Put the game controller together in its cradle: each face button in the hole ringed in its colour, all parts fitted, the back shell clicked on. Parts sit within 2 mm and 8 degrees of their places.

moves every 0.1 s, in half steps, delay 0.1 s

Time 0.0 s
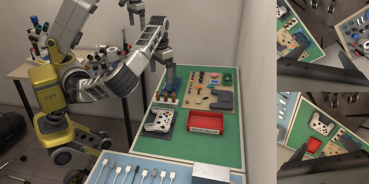C533 R511624469500600500453500588110e478588407 L488602567500600500453500588110e419566576

hold
B505500500
B517500500
B533500500
B546500499
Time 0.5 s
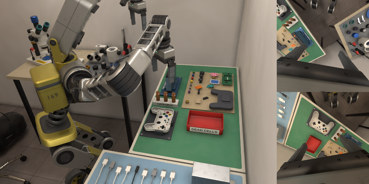C533 R514623470500600500453500588110e481588408 L492602569501600500453500588110e421566577

B554500499
B554500500
B548500500
B536500500
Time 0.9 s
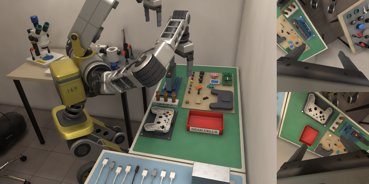C533 R535624481500600500453500588110e499588418 L512602580500600500453500588110e440566587

B520500499
B506500495
B502500481
B504500463
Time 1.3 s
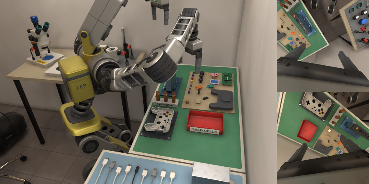C533 R541624484500600500454500589110e508588423 L519602582500600500454500589110e450566592

R501502498 L504502499 B508500450
B509499449
B507499460
B504500478
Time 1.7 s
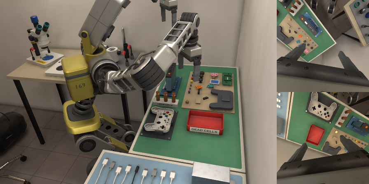C533 R539624469500600500466500594110e498588414 L531602569500600500466500594110e462566589

R501498502
R501498504 B500500500
R501500502 B500500499
B501500495
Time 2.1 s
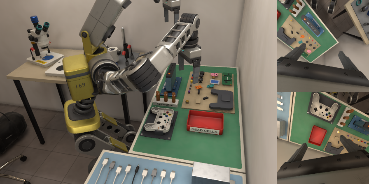C533 R538624467500600500469500595110e495588412 L533602567500600500469500595110e466566588

B501500493
B501500492
B502500491
B502500489
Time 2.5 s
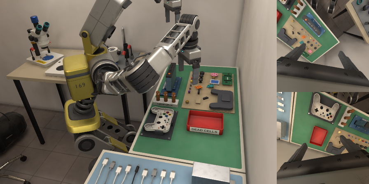C533 R537624464500600500471500596110e494588411 L534602565500600500471500596110e468566587

L501500502 B502500488
B502500487
B503500486
B503500485
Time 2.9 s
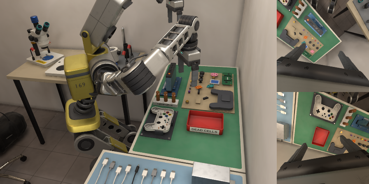C533 R536624461500600500474500597110e491588409 L537602562500600500474500597110e471566586

B503500484
B502500484
B502500483
B503500483
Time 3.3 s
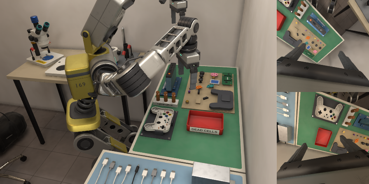C533 R535624455500600500479500598110e486588406 L541602556500600500479500598110e477566584

B503500482
B503500482
B503500482
B503500482
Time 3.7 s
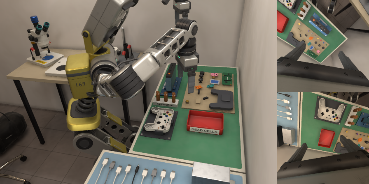C533 R533624451500600500484500599110e482588404 L543602551500600500484500599110e480566583

B503500482
B503500483
B503500483
B503500484
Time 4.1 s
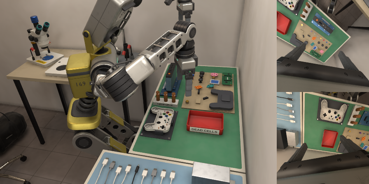C533 R530624445500600500490500599110e477588401 L547602545500600500490500599110e486566580

B503500485
B502500486
B502500486
B502500487
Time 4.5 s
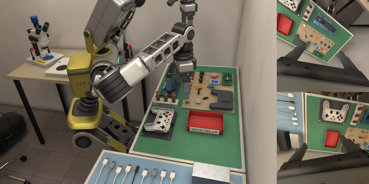C533 R529624442500600500494500600110e474588400 L549602541500600500494500600110e489566578

B502500489
B502500491
B501500492
B501500493
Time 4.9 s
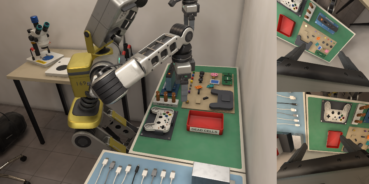C533 R527624439500600500497500600110e470588398 L551602537500600500497500600110e493566576

B501500494
B501500496
B500500498
hold
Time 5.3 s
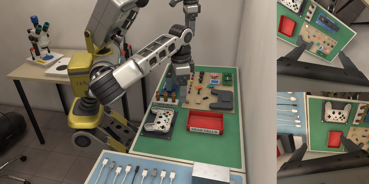C533 R526624438500600500498500600110e469588398 L551602536500600500498500600110e494566575

hold
hold
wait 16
B495500500
B482500500
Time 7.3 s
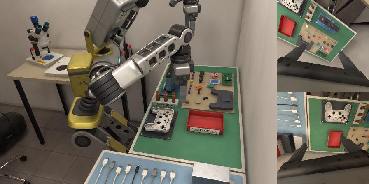C533 R526624438500600500498500600110e469588398 L551602536500600500498500600110e494566575

B467500500
B459500500
B462500500
B476500500
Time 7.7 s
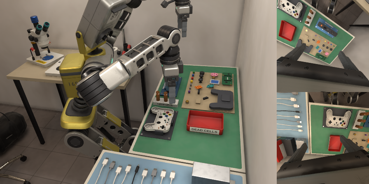C533 R512623437500600500498500600110e453588398 L537602535500600500498500600110e478566575

B492500497
B501500486
B502500470
B501500454
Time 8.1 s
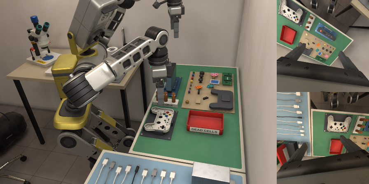C533 R507624436500600500500500600110e449588397 L534602534500600500500500600110e477566574

R497500497 L497498497 B500500442
B500500433
R498500499 L501500498 B500500429
L499500498 B500500430
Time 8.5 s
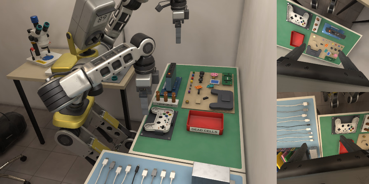C533 R493624422500600500516500599110e430588394 L535602515500600500516500599110e486566564

B500500436
B500500445
B500500458
R502500501 L501500502 B500500473
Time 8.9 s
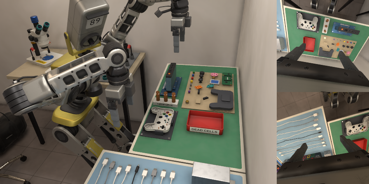C533 R472624409500600500536500593110e403588394 L532602490500600500536500593110e495566547

B501500489
R502500501 L503500503 B511500499
R502500501 B526500502
B541500501
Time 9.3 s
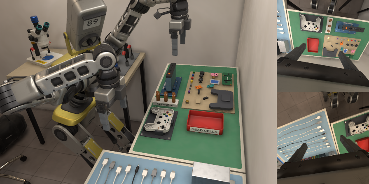C533 R470623407500600500539500592110e402588394 L532602486500600500539500592110e497566546

B549500500
B548500500
B537500500
B520500500
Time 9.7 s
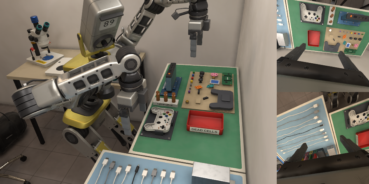C533 R488624400500600500539500592110e420588387 L551602479500600500539500592110e514566539

hold
hold
hold
hold
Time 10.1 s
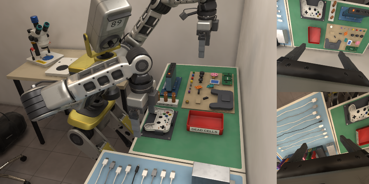C533 R493624398500600500539500592110e424588385 L555602477500600500539500592110e519566537

hold
hold
L504506511500498500460
L506514527500496500460e517504535
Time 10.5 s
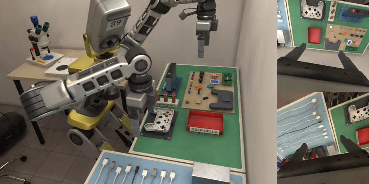C533 R492624398500600500539500592110e424588385 L555603478500600500538500592102e519566538

L513522548500492500460
L518532566500490500463
L523544587500488500500e522514594
L525554603500484500500e525526607
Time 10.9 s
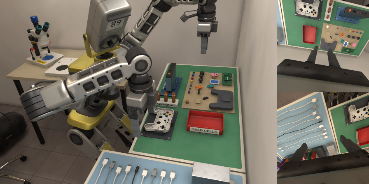C533 R492624398500600500539500592110e424588385 L559609491500600500532500595034e523567553

L530562612500482500500e524538612
L530564610500484500500e518544605
L527566609501484502500e516556600
L527570607501484502500e510562593
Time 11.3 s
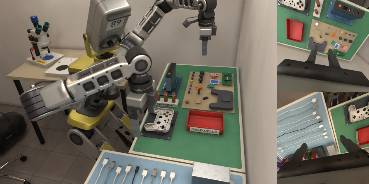C533 R493624398500600500539500592110e424588385 L564621512500600500521500598034e526574571

L528572604500484500500e507570590
L527576601502484499500
L524582599502484499500e496574575
L524586593500486500500e490576568
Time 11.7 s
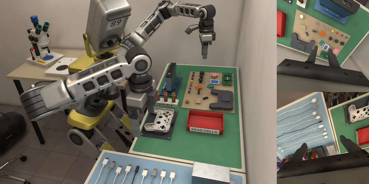C533 R493624398500600500539500592110e424588385 L570637534500600500510500600034e528588590

L523592587500486500500e487578560
L520596578500488500500e487572548
L515590556500492500500e490562535
L509578537502494499500e494546521
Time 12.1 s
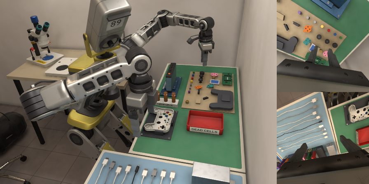C533 R493624398500600500539500592110e424588385 L575659553500600499500501600034e525607605

L504560520
L502544508
L501526502
L500514500
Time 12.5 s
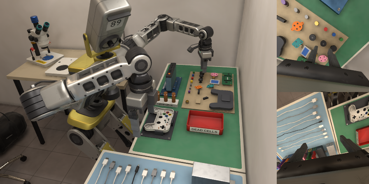C533 R493624398500600500539500592110e424588385 L576669556500600500498500600034e524611606

hold
L500502500
hold
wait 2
L499508498
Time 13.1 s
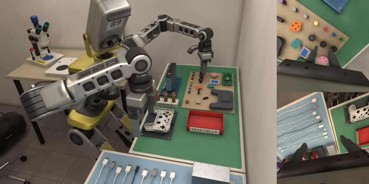C533 R493624398500600500539500592110e424588385 L576670556500600500498500600034e524612606

L498516499
L498522499
L498522501
L498520501
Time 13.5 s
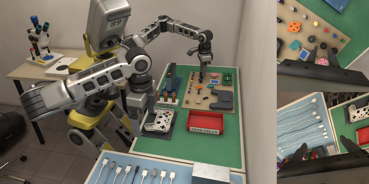C533 R493624398500600500539500592110e424588385 L575674555500600500498500600034e525613606

L500516500e501512502
L500510500
L500504500
hold
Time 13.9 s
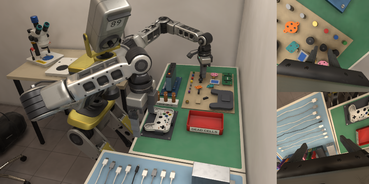C533 R493624398500600500539500592110e424588385 L575677555500600500498500600034e525615606

L500500500500500500490
hold
hold
hold
L500500500500500500495
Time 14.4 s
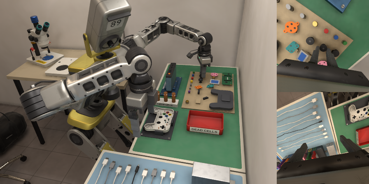C533 R493624398500600500539500592110e424588385 L575677555500600500498500600024e525615606

hold
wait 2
L500488500
L500472500
L499450496
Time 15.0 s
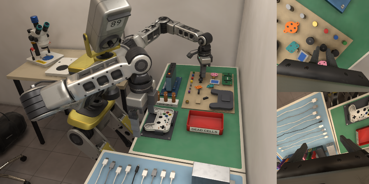C533 R493624398500600500539500592110e424588385 L575676555500600500498500600023e525614606

L492436488500502500500
L474426464500510500500
L454426439500516500500
L440440422500520500500
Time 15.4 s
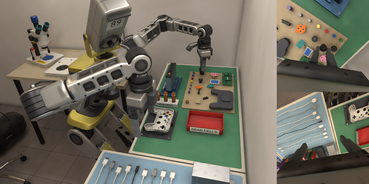C533 R493624398500600500539500592110e424588385 L573663552500600500501500600023e525612606

L433458412501522502500e521462466
L429472407499524502500e523458459
L429480405498524501500
L428488403498524501500
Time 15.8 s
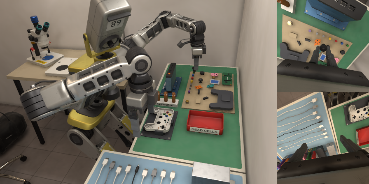C533 R493624398500600500539500592110e424588385 L559653534500600500517500599023e529604599

L428494403501526502500
L426498403501526502500e531460424
L426502403498524501500e527462416
L428504403498524501500e524466409
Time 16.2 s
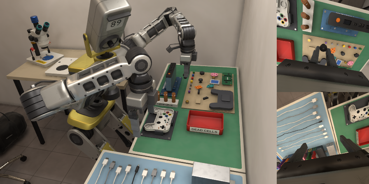C533 R493624398500600500539500592110e424588385 L541651511500600501537499593023e537594580

L428510403498524501500e521472399
L428514401498524501500e515476393
L428518403498526501500e510486388
L431524404498526501500e505494386
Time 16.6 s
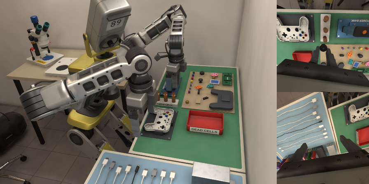C533 R493624398500600500539500592110e424588385 L528653493500600501551499586023e540589563

L432530408498524501500e499500387
L442534421498518501500e495508401
L458536440498514501500e494514425
L476534461498510501500e495514451
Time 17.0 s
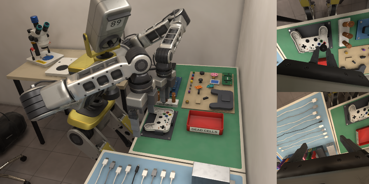C533 R492624398500600500539500592110e424588385 L514659474500600501565499576023e540589540

L486530481
L495522491
L499514498
hold
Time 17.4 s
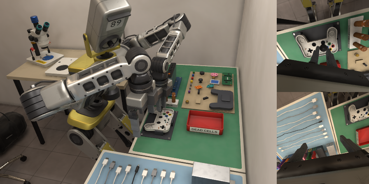C533 R493624398500600500539500592110e424588385 L510665469500600500568500573023e539591532

L500502500
hold
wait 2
L500508500
L500518500
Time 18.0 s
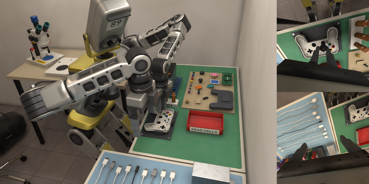C533 R493624398500600500539500592110e424588385 L510666469500600500568500573023e539592532

L500526500
L500530500
L500530500
L500526500
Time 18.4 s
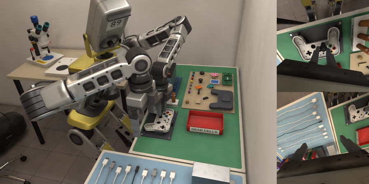C533 R493624398500600500539500592110e424588385 L510671469500600500568500573023e540594531

L500520500
L500516500
L500510500
L500506500
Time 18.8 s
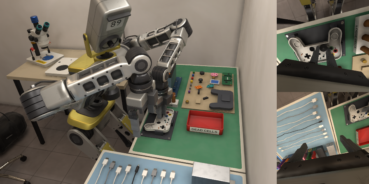C533 R493624398500600500539500592110e424588385 L510676469500600500568500573023e541597529

hold
hold
hold
L500500500500500500510
hold
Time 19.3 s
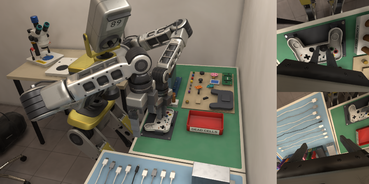C533 R493624398500600500539500592110e424588385 L510677469500600500568500573023e541597529

hold
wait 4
L500500500500500500494
hold
hold
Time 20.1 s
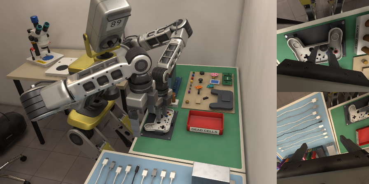C533 R493624398500600500539500592110e424588385 L510677469500600500568500573027e541597529

L502500499
hold
L503496497
L501490498
